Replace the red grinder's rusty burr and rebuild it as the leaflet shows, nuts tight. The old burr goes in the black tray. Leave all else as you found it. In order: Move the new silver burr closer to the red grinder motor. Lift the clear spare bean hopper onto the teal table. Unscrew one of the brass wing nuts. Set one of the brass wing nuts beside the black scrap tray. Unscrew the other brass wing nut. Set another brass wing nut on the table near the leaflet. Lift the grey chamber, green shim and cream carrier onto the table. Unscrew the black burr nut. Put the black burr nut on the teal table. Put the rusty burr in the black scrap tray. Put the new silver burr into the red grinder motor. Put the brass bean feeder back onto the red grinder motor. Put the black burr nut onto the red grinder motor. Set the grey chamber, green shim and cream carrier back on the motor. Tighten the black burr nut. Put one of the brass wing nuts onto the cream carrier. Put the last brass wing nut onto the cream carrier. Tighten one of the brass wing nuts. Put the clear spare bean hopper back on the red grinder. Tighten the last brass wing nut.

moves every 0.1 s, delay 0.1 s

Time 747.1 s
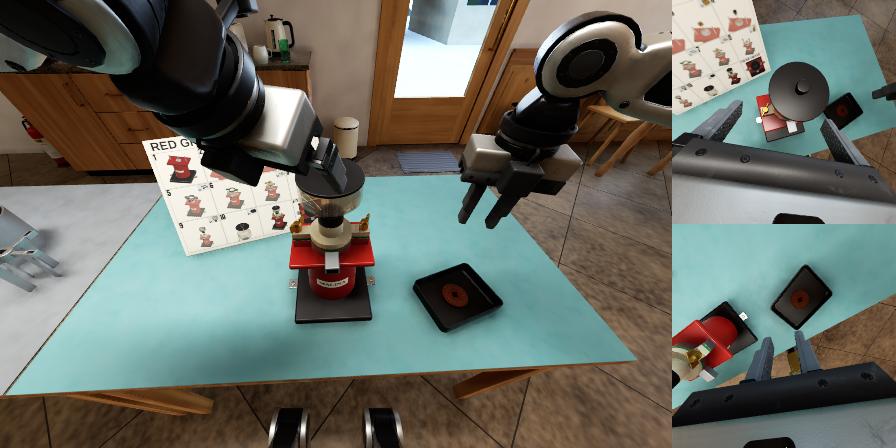C546 R558567314500600500595500470031e616524273 L486542312523581553591500460110e404506291 E500546

L444512500484500507500
L446511499484500507500
L457509498487500506500
L470506499491500504500
L484504500495499502500
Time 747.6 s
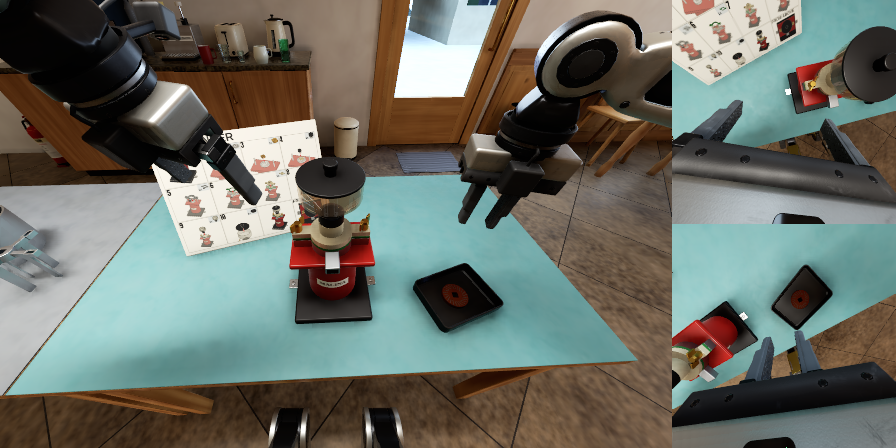C546 R558567314500600500595500470031e617524273 L460547312514594530591500459110e387515278 E500546

Le499498497
hold
hold
hold
hold
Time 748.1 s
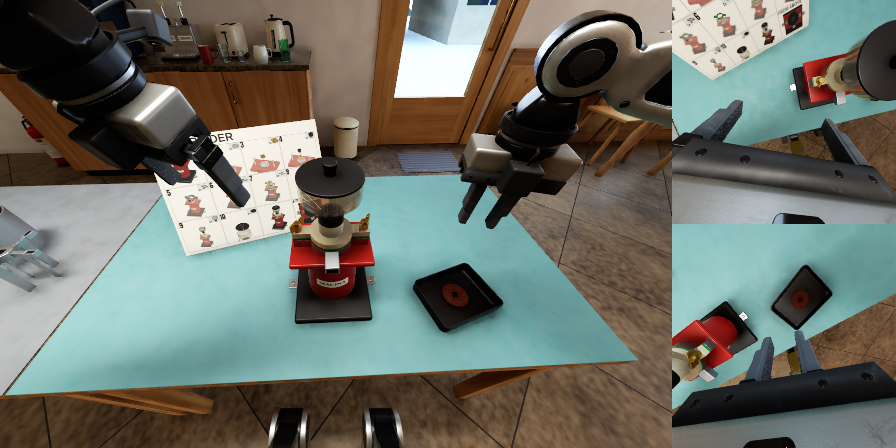C546 R558567314501600500595500470031e616524273 L458548312512595527592500460110e385516276 E500546

hold
hold
hold
hold
hold
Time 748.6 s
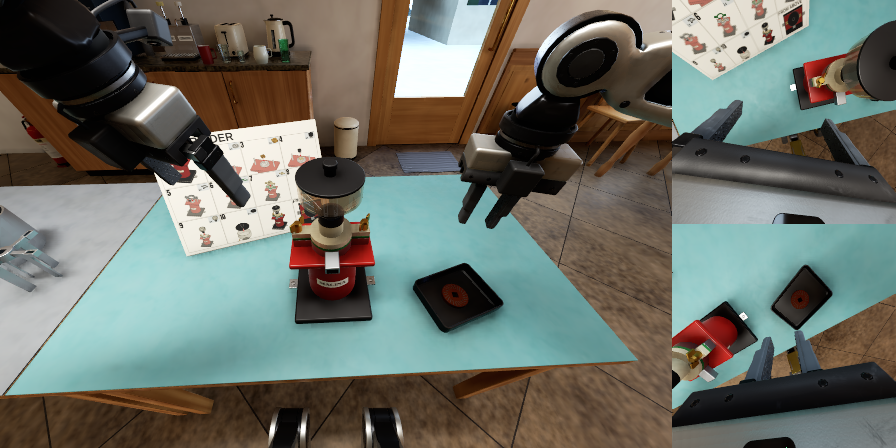C546 R558567314501600500595500470031e616524273 L458548312512595527592500460110e385516276 E500546

done
